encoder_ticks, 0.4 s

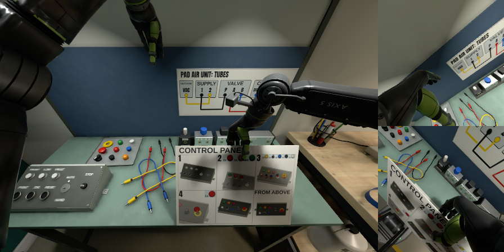R joints 118 49 -104 109 -71 80 -133, 399 -165 243, -50 0 -86, 84 25 -49, 45, tips 15 17 124, 21 77 125, 5 77 125, -13 77 122, -27 79 109. L joints 123 15 -77 53 79 -98 37, 581 109 504, 0 0 -100, -100 0 0, 96, tips 15 12 123, 21 -106 124, 4 -106 125, -13 -107 122, -28 -104 102. Torso joints 443. Base. Head 0 37. Camera 111 -1 576, 80 1 -60, 1 -100 0
3390,2600,860,3293,1237,2961,533,45,15,17,124,21,77,125,5,77,125,-13,77,122,-27,79,109,3449,2219,1176,2650,2952,938,2465,96,15,12,123,21,-106,124,4,-106,125,-13,-107,122,-28,-104,102,443,0,0,2048,2052,2469

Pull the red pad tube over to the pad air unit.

3397,2590,870,3264,1250,2979,519,45,15,17,124,21,77,125,5,77,125,-13,77,122,-27,79,109,3449,2220,1176,2650,2952,938,2465,96,15,12,123,21,-106,124,4,-106,125,-13,-107,122,-28,-104,102,443,0,0,2048,2052,2469
